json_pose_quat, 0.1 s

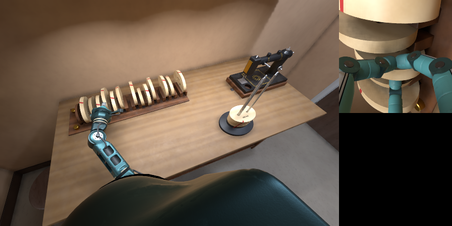R 681 -9 87, 81 -10 -57, -40 62 -68, 9, tips 0 -6 146, 7 4 148, -21 12 153. Base. Head -36 54. Camera 90 -43 695, 48 -35 -81, -59 -81 0
{"arm": {"position": [0.681, -0.009, 0.087], "rotation": [0.395, -0.364, 0.808, -0.242], "gripper": 0.009, "thumb": [0.000, -0.006, 0.146], "index": [0.007, 0.004, 0.148], "middle": [-0.021, 0.012, 0.153]}, "base": [0.000, 0.000, 0.000], "head": [-0.628, 0.941]}

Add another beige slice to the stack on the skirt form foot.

{"arm": {"position": [0.669, -0.007, 0.098], "rotation": [0.402, -0.362, 0.804, -0.247], "gripper": 0.018, "thumb": [0.000, 0.009, 0.135], "index": [-0.019, -0.011, 0.125], "middle": [0.020, -0.011, 0.121]}}
